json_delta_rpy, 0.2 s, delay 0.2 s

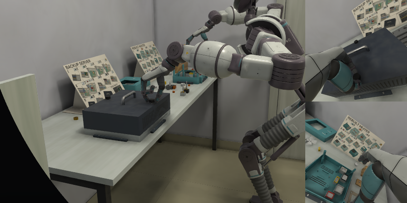R 581 -464 1014, 0 0 -100, 100 0 0, 119, tips 21 -28 143, 30 144 145, 6 145 145. L 520 599 918, 5 1 -100, -97 -25 -5, 9, tips 21 -38 152, 23 -81 154, 9 -55 88. Base. Camera -35 1877 1325, 38 -88 -29, -92 -39 -4

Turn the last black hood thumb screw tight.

{"left": {"grip": 0.00, "thumb": {"thumb_x": -4.0, "thumb_y": -1.7, "thumb_z": 0.0}, "index": {"index_x": 3.3, "index_y": 1.3, "index_z": 0.2}}}
